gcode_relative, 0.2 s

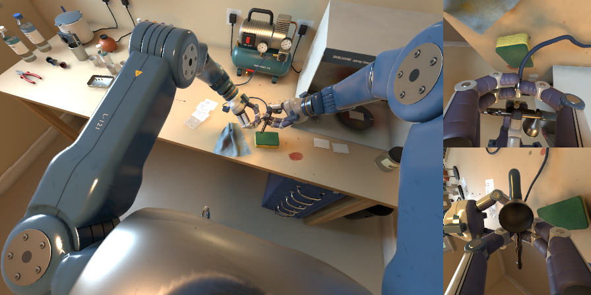R 611 1 141, 13 66 -74, -10 -73 -67, 1, tips 0 -8 145, 12 10 145, -12 10 146. L 610 34 95, -11 -75 -65, 99 -10 -5, 1, tips 0 12 130, 12 -5 131, -12 -9 131. Camera 143 21 676, 48 16 -86, 32 -95 -1

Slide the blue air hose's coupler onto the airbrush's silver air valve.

T1 G91 G1 X0.0 Y0.0 Z0.0 A0.0 B0.0 C0.0 S0.0
T2 G91 G1 X0.5 Y-3.7 Z5.3 A0.4 B0.7 C0.7 S0.0
